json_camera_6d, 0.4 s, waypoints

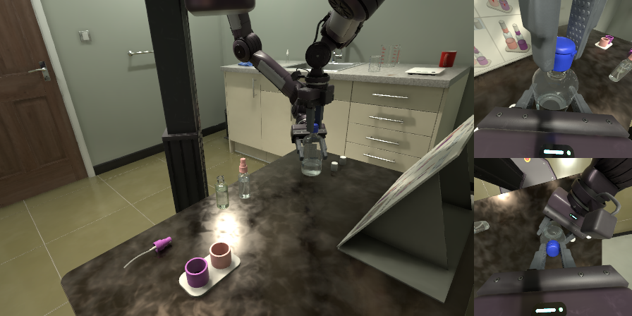R 238 -97 835, 6 91 42, 80 -29 53, 27. L 242 -7 865, 0 80 -60, -100 4 4, 63. Base. Camera 436, -6 -91 -42
{"right": {"position": [0.238, -0.097, 0.835], "rotation": [-0.602, -0.304, 0.738, 0.797, -0.293, 0.529], "gripper": 0.027}, "left": {"position": [0.242, -0.007, 0.865], "rotation": [-0.058, -0.602, -0.796, -0.998, 0.039, 0.044], "gripper": 0.063}, "base": [0.000, 0.000, 0.000]}

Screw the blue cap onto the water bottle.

{"right": {"position": [0.238, -0.095, 0.836], "rotation": [0.211, -0.418, 0.884, 0.976, 0.040, -0.214], "gripper": 0.018}, "left": {"position": [0.243, -0.008, 0.865], "rotation": [-0.061, -0.599, -0.798, -0.998, 0.042, 0.044], "gripper": 0.053}, "base": [0.000, 0.000, 0.000]}
